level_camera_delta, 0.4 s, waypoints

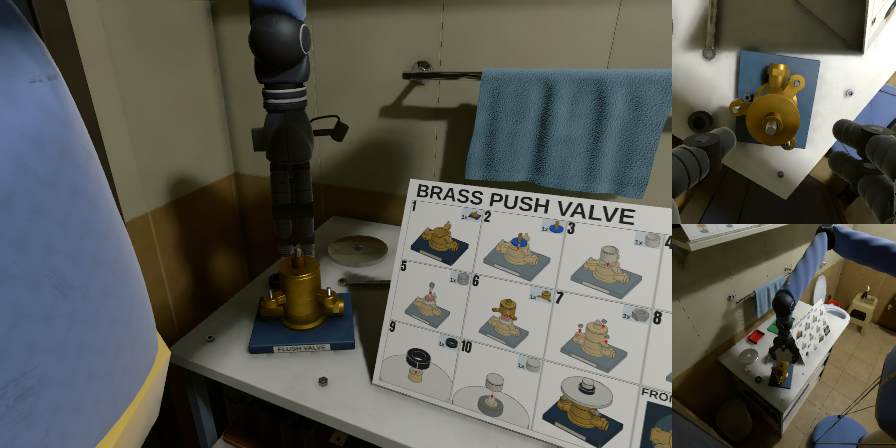R -73 279 605, 0 100 -2, 8 -2 -100, 82, tips 0 -53 177, 15 51 178, -15 51 178. Camera 1276, -2 42 91, 100 4 0

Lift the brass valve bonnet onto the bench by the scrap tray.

R495510514501506500499t500500500i500501500m500500500
